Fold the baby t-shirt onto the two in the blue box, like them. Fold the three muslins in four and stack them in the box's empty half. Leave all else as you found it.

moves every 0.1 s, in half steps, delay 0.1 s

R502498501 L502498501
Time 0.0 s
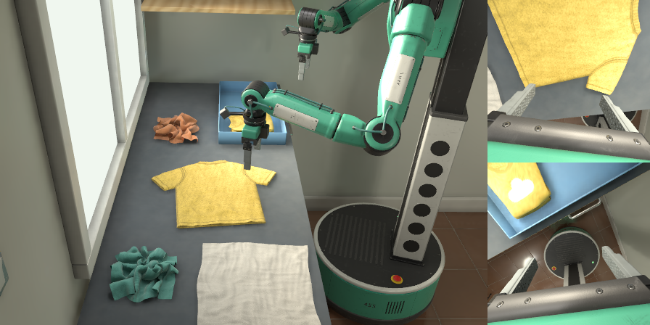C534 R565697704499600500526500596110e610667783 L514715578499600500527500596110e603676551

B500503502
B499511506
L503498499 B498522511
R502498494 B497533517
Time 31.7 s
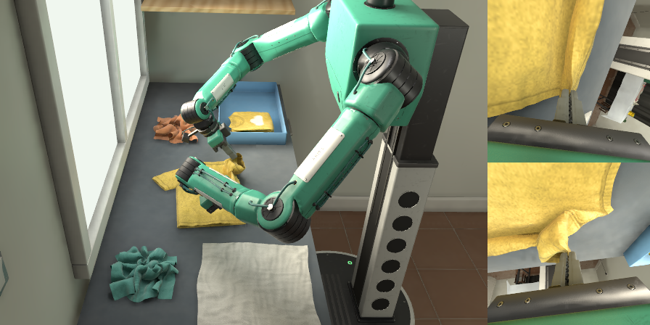C534 R500731603559580508486500599002e511670680 L507743544568572510572431510002e531684471

R477512499502500486500e474486463 L496498498501500492500e479488509
R479512498502500486500e476486464 L496498500501500492500e479488509
R483510499501500487500e480490464 L497498501501500492500e482490512
R486510498503500488500e485494463 L498500499499500491500e482490512
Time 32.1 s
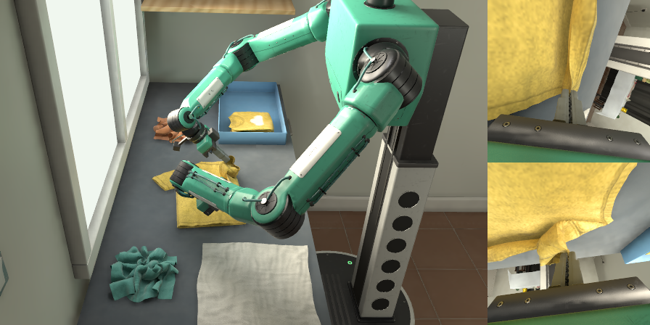C534 R494734602569572509486500599002e506667672 L506743543573567511567426509002e528682472

R486512498502500490500e485496463 L498498499501500492500
R486514498502500490500e486498462 L498500499501500492500
R487514499503500488500e487498458 L496500498501500492500
R487514499501500487500e490500457 L498500499501500492500e485494515
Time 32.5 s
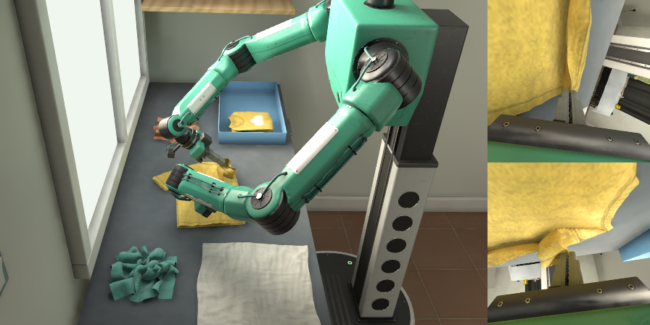C534 R491737602575566511486500599002e503666665 L505743543577563511562422509002e525681474

R487514499500500489500e491502455 L497500501501500492500e481488514
R489514500502500490500 L497500501501500492500e483490515
R489514500502498490500 L500502500501500492500e485494515
R492516499502498490500 L501502498501500492500
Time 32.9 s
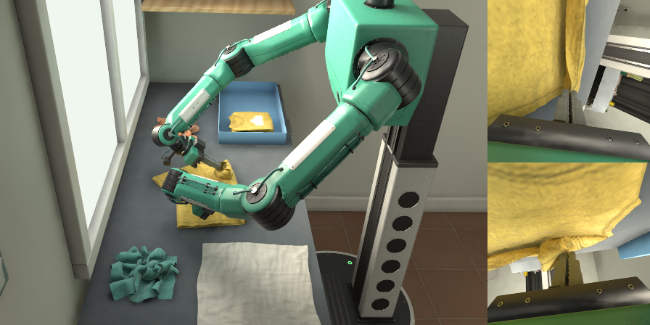C534 R488741602580558511486500599002e501667657 L504744543581557512557418508002e523679477

R494516500501500492500 L498500499500500494500
R497510501 L500500500500500496500
R499502502501500498500
hold
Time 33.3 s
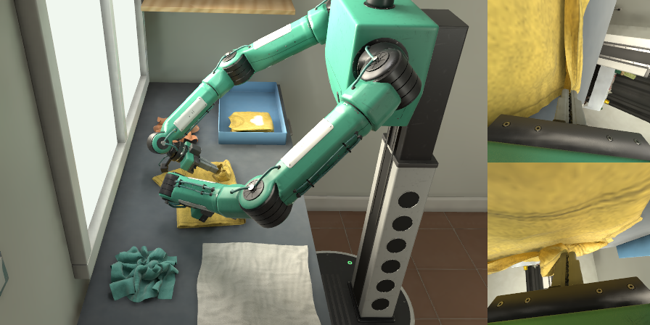C534 R486744601584553512486500599002e501669649 L503744543584553512553415507002e521679479

hold
hold
hold
R504496502
hold
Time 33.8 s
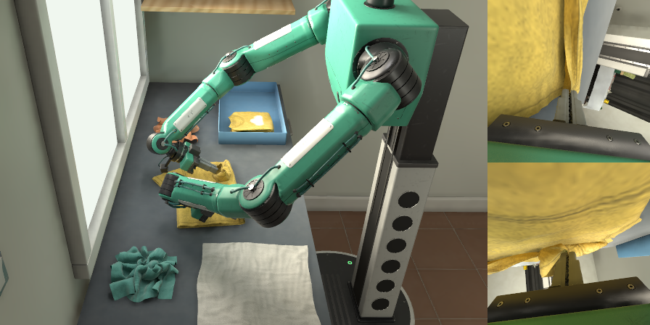C534 R485744601584553512486500599002e501669648 L504744543584553512553415507002e521679479

hold
hold
R500500500500500500510 L500498500500500500510
R496500500499500502522 L500498500499500502512e490490504
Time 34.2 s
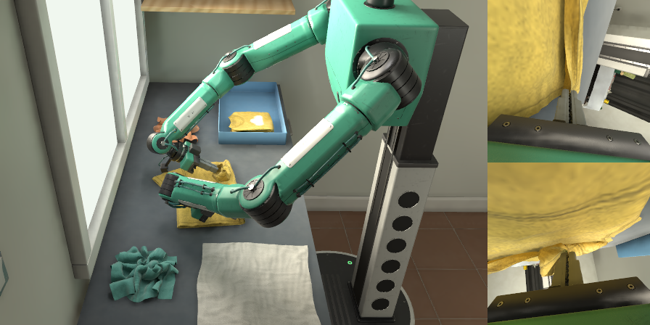C534 R486744601584553512486500599002e501669649 L504744543584553512553415507002e521679479

R492500499 L497498501e488488504
R488498497498500504509 L496496500499500502500
R486496496500500506500 L492496499498500504500
R484494498500500506500 L490494498498500506500
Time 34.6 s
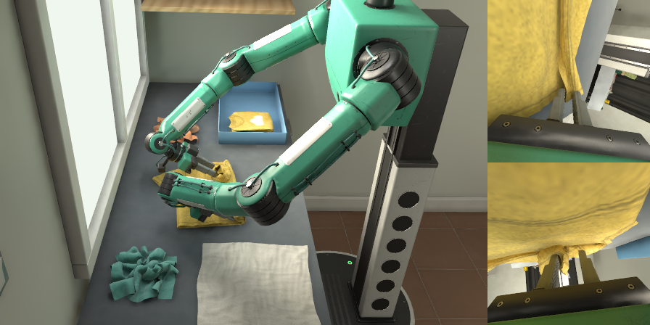C534 R483744601583554512486500599034e501669647 L502744543583554512554416508014e520678478

R479492498499500508500 L487492499500500506500
R476490496497500512500 L483490499499500508504
R471488497498500514500 L479490498498500510500
R471488497498500514500 L479490498497500512506
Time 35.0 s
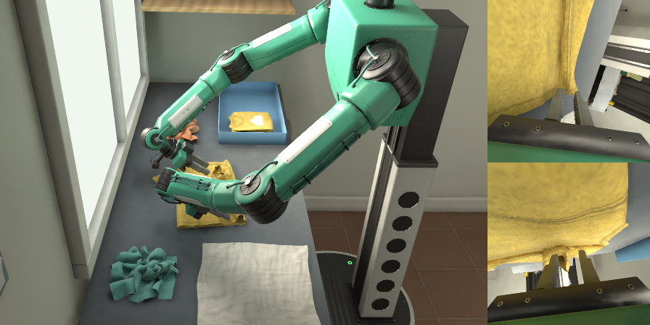C534 R478743600579560511486501599034e499667646 L499743542580559511558419509018e519676478

R474488496498500514500 L479488498499500513500
R474490494498500514500 L479488498499500513506
R474490494498500516500 L480490496498500514500
R474490494497500518500 L480492496498500514504
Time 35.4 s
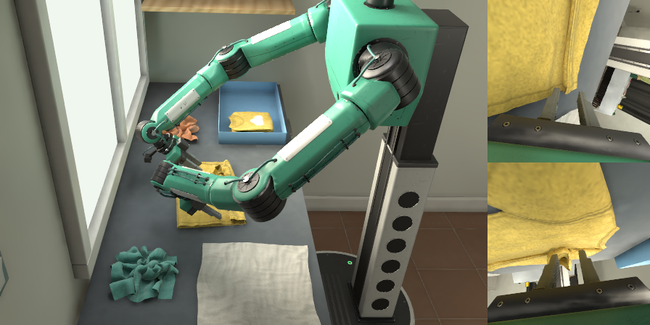C534 R471741598572569510486500599034e498663647 L494741542574566511565425510030e518673477

R474490496497500518500 L477490497498500516500
R474490494497498518500 L477490499497500518500
R476492494496498520500 L477490497496500520500
R476492494495498522500 L477492497498500521500
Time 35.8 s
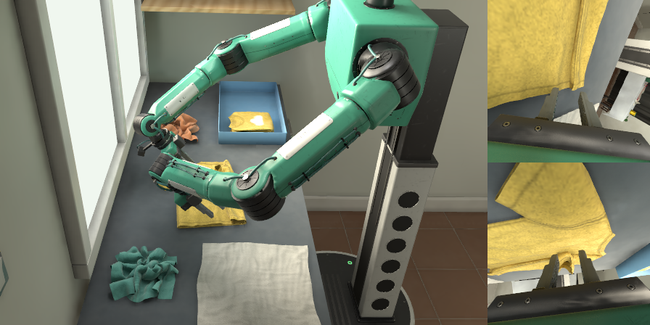C534 R465739597562578509485501599034e496660649 L489739541565575509574434511034e517671474

R474490494495500522500 L476490496497500523500
R475490492495498522500 L476490496496500524500
R475490492496498524500 L475492498496500524500e494480489
R474490494496498526500 L473492497497500527500
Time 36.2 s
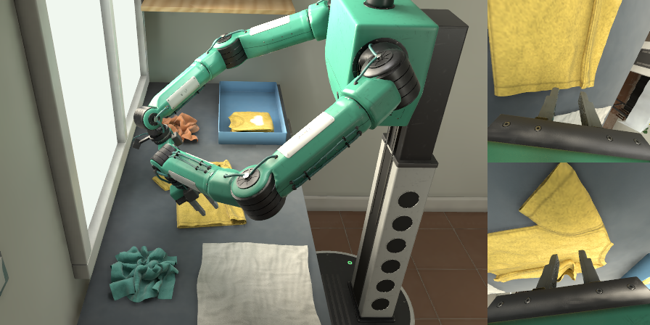C534 R459737595548588507483501599034e495656653 L483738540551586507585448513034e517667471

R474490494496498526500 L471490497497500529500
R475492492495498528500 L474490496497502529500
R474492489495496528500 L474490496497500529500
R473492491495496528500 L471490497496500531500
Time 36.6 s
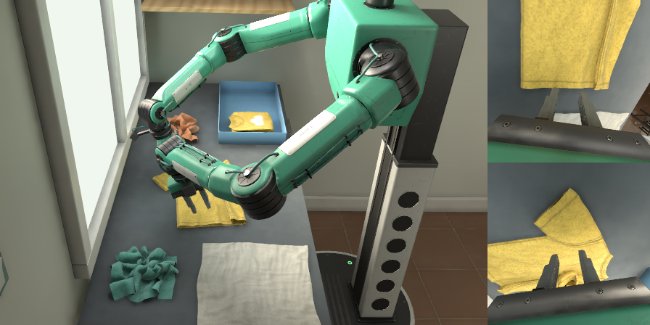C534 R453736593529596504482501598034e495653658 L476736539532595504594468513034e516664467

R473492491494498530500 L469492496495500533500
R477492493494498530500 L471492497495500533500
R487494495497498518500 L484494498496500520500
R496496498500498506500
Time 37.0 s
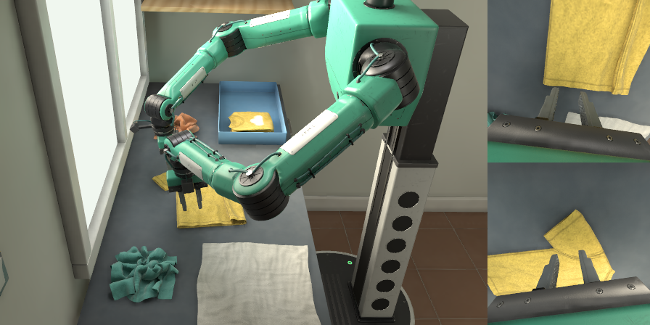C534 R447734591508600501479501598034e495650663 L470734538510600501599490514034e517661464

hold
hold
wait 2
L504498502
L504498502
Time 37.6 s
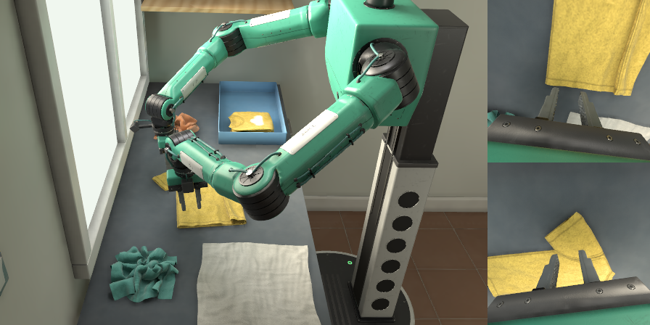C534 R447734591507600501479501598034e495650663 L470734538509600501599491514034e518661463

L504498502
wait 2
R523494503501516503506
R543488505500530504516
R549488507500534504500
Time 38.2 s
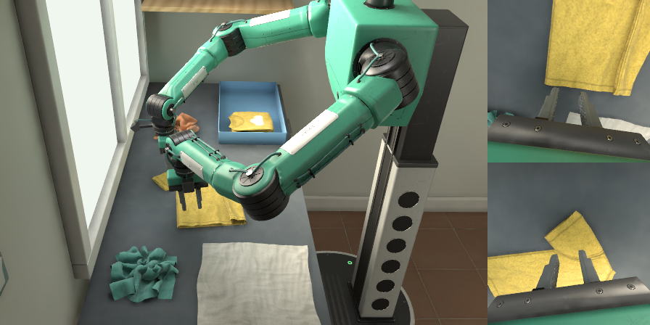C534 R449734591506600501483500599034e495650665 L470734538509600501599491514034e518661463

R547488507501534503506
R546490504501534503500
R544492503501534503500
R543494505501532503500
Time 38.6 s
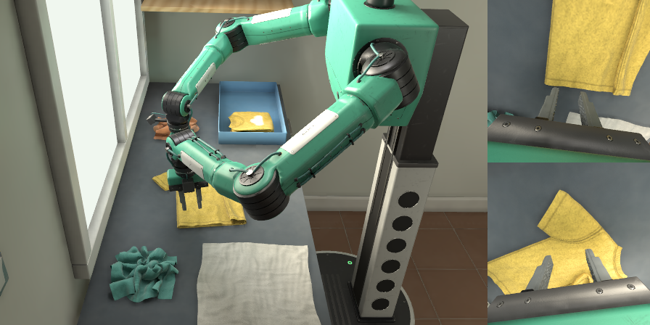C534 R459732592503600500509500600056e497649672 L470734538509600501599491514034e518661463

R541494506501530503500
R539494505501530503500
R538496503499530502500
R535496504499530502500 L502498501
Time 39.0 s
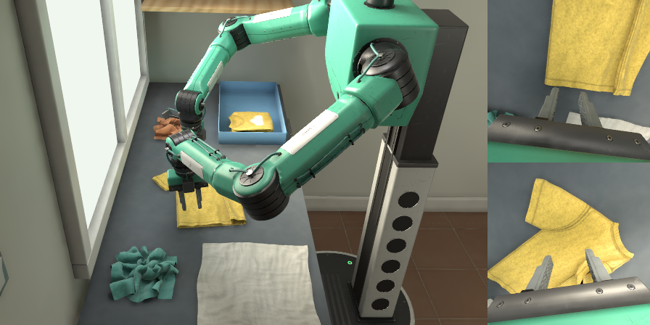C534 R467731593501600500532499595056e499650677 L470734538509600501599491514034e518661463

R533496505500528500500
R531496504500528500500
R529498503499528502500
R529498503500526500500
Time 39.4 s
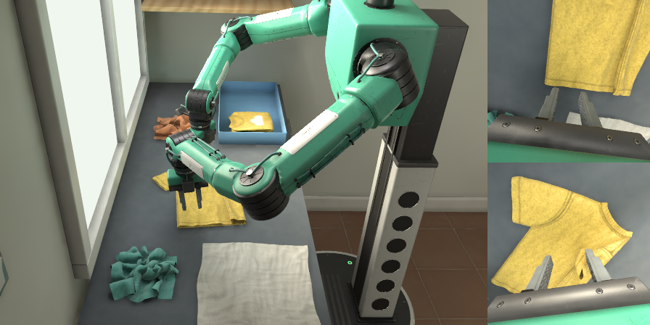C534 R474730594500600500552500585056e501651681 L470734538509600501599491514034e517661463

R527498503500526500500
R523500503502526501500
R523502503500524500500
R523504503500522500500
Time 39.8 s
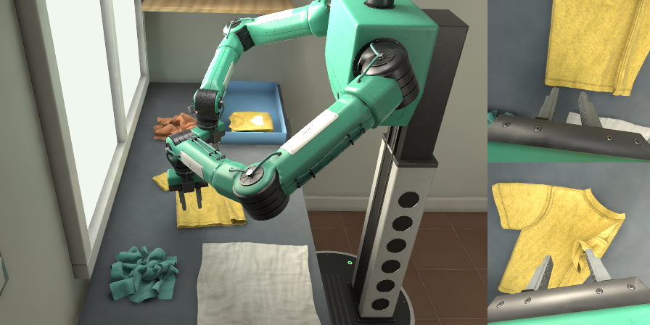C534 R479730595500600500568500573056e503653683 L470734538509600501599491514034e517661463

R523504503500522500500
R521504502500524500500
R518508503500522500500
R516510502500520500500e504506502
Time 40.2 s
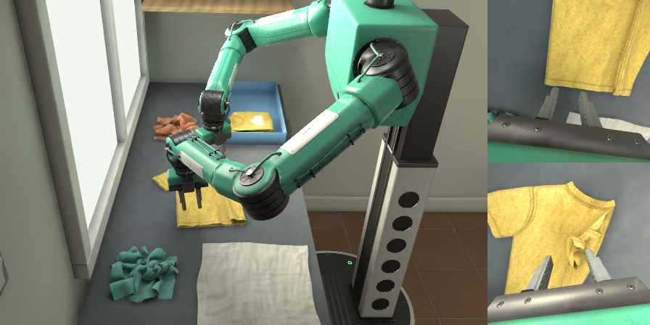C534 R484731595500600500580500560056e505656684 L470734538509600501599491514034e517661463

R514510502500520500500
R513508501500520500500
R513510501500518500500
R508506501500512500500
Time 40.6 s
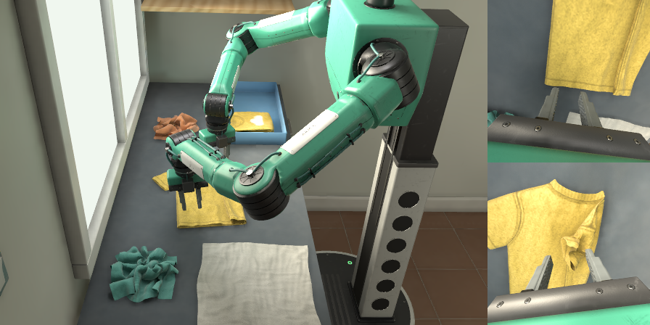C534 R487734596500600500588500547056e506658685 L470734538509600501599491514034e517661463

hold
hold
R502504501
R502512501
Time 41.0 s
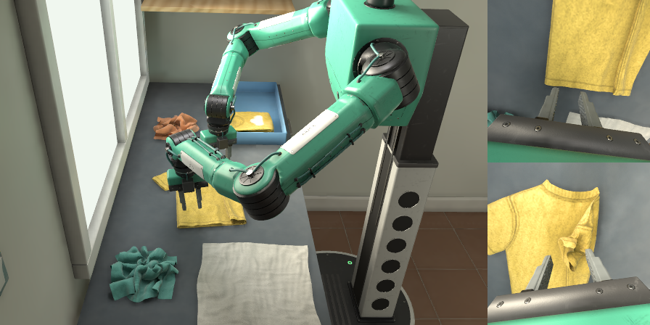C534 R487735596500600500591500542056e507659685 L470734538509600501599491514034e517661463

R502518501
R502520501502498501500
R503518499
R503514499
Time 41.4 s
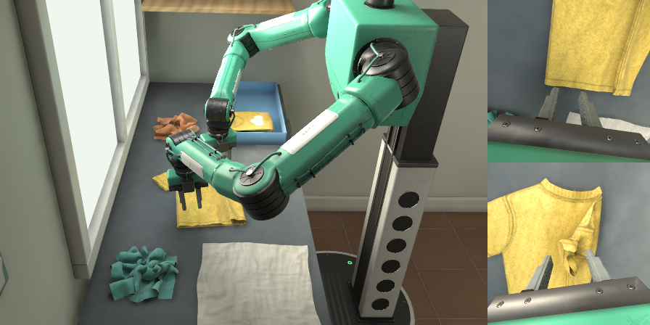C534 R487739596500600500590500543056e507660684 L470734538509600501599491514034e517661463

hold
R502502501
R502498501499500502480
R502498501
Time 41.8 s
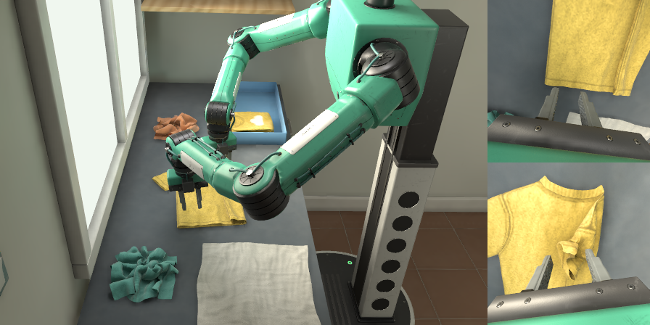C534 R487741596500600500590500543056e507661683 L470734538509600501599491514034e517661463

R502498501500500500500
hold
hold
R502498501500500500482
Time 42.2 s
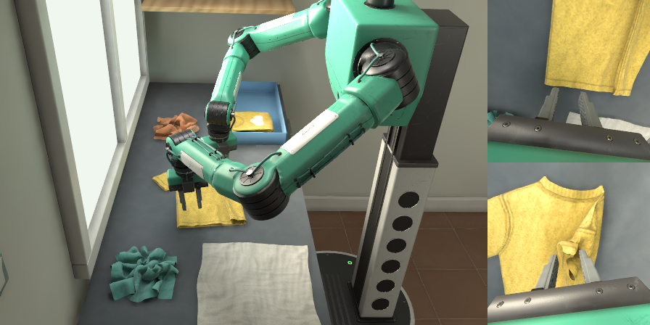C534 R487741596500600500590500543036e507661684 L470734538509600501599491514034e517661463

hold
hold
hold
R501498498500500500491
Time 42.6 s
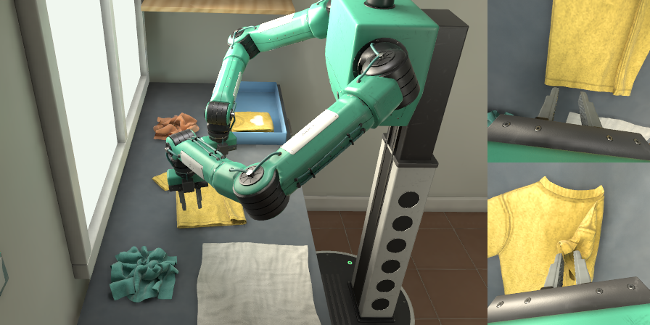C534 R487741596500600500590500543018e507661684 L470734538509600501599491514034e517661463

R501498498500500500491
R502498501500500500495
hold
hold
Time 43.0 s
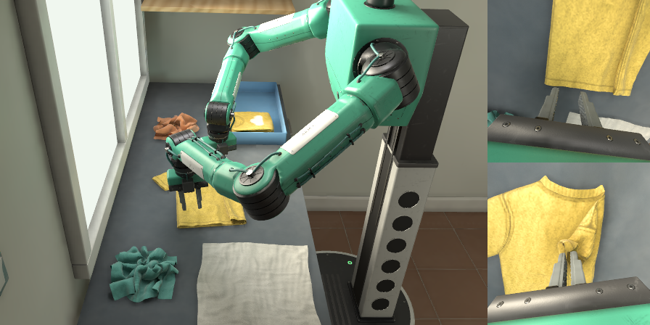C534 R487741596500600500590500543006e507661683 L470734538509600501599491514034e517661463

hold
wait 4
R496500500501498487500
R488502502502496475500
R484502502504496469500
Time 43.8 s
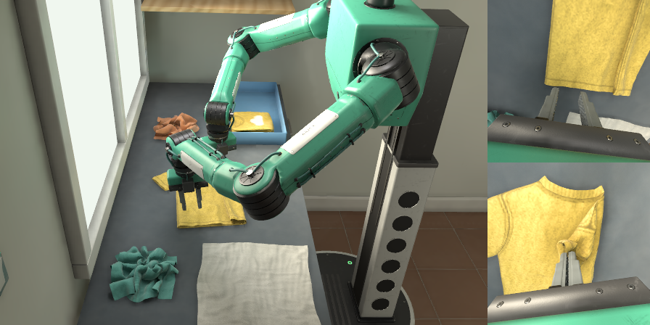C534 R487741596503600501590497544002e507661683 L470734538509600501599491514034e517661463

R487502501504496469500
R488500502503496471500
R488500502503496473500
R488500502503498473500
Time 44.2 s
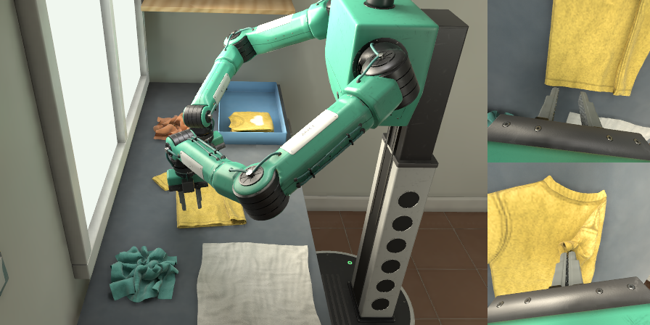C534 R484742596526596504585475546002e504661677 L470734538509600501599491514034e517661463

R490502502502498475500
R490502502502496475500
R490502502502496475500
R490502502502498475500
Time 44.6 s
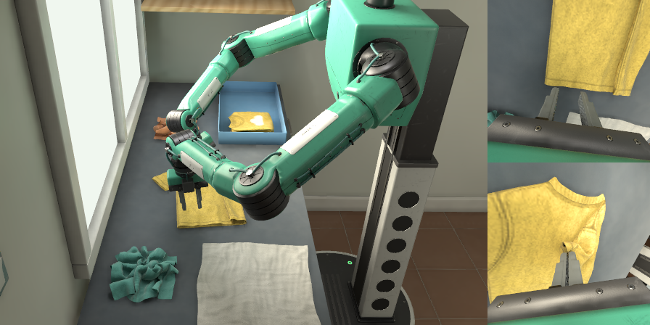C534 R481742597545589506577458547002e502663669 L470734538509600501599491514034e517661463

R492502503501498477500
R492502503501498477500
R494504504501496477500
R494504504502496479500
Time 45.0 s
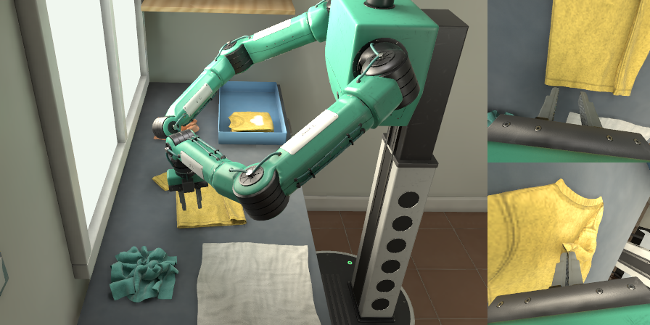C534 R478743597561579508567444548002e501665660 L470734538509600501599491514034e518661463

R492504503501498481500
R492504503501498481500
R494504504501498481500
hold
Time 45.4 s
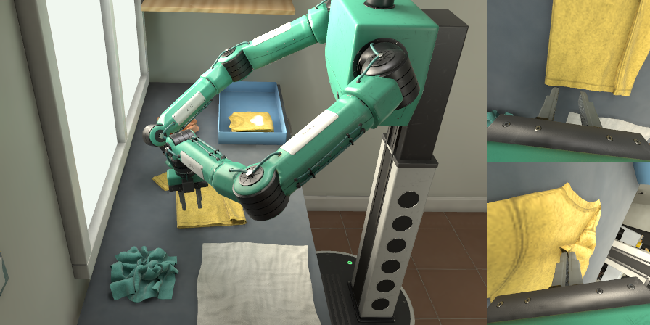C534 R476744598572568510556433549002e500667649 L470734538509600501599491514034e518661463

hold
R504498502500500500500
hold
hold
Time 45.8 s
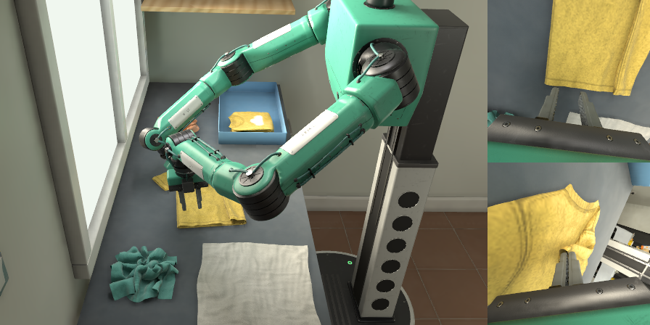C534 R476745598576565511553430549002e500668645 L470734538509600501599491514034e518661463

hold
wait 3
R497498503 L502498501499500502504
R492500503
R491500501500498500500 L500498500
